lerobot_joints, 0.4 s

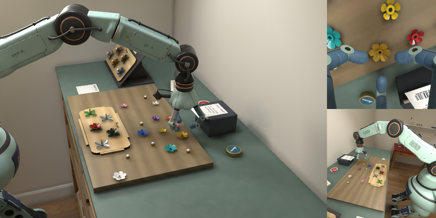R joints 16 50 57 3 65 -49, 616 -173 59, 0 1 -100, 85 53 1, 44, tips 0 -30 132, 26 15 133, -26 15 133. Torso joints 271. Base. Camera 172 -1209 761, 30 82 -49, 94 -33 1
{"j1.pos": 15.6, "j2.pos": 50.1, "j3.pos": 57.2, "j4.pos": 3.1, "j5.pos": 65.0, "j6.pos": -48.7, "grip.pos": 31, "thumb_x.pos": 0.0, "thumb_y.pos": -30.1, "thumb_z.pos": 132.2, "index_x.pos": 25.8, "index_y.pos": 14.9, "index_z.pos": 132.5, "middle_x.pos": -26.3, "middle_y.pos": 15.3, "middle_z.pos": 132.6, "t1.pos": 271.2, "forward.pos": 0.0, "left.pos": 0.0, "turn_left.pos": 0.0}

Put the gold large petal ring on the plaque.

{"j1.pos": 15.7, "j2.pos": 52.3, "j3.pos": 57.6, "j4.pos": 3.1, "j5.pos": 62.4, "j6.pos": -49.0, "grip.pos": 31, "thumb_x.pos": 0.0, "thumb_y.pos": -30.2, "thumb_z.pos": 132.1, "index_x.pos": 25.8, "index_y.pos": 15.0, "index_z.pos": 132.5, "middle_x.pos": -26.5, "middle_y.pos": 15.3, "middle_z.pos": 132.5, "t1.pos": 271.2, "forward.pos": 0.1, "left.pos": 0.0, "turn_left.pos": 0.0}
